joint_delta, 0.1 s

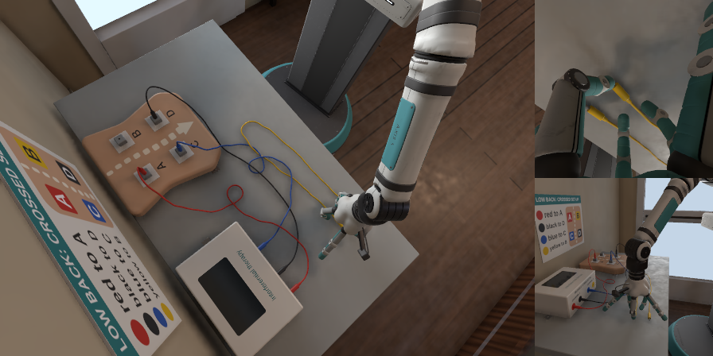R joints -40 70 67 -1 43 140, 556 418 25, 0 -2 -100, -17 -99 2, 51, tips 0 -33 146, 113 -37 129, 20 27 147, -20 27 146, -113 -37 129. Torso joints 760. Base. Camera 835 265 804, -29 -10 -95, -64 76 11

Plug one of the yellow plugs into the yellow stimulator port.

R500507496500496500499t500499500i501500500m500500500r500500500l500500500 B500500500
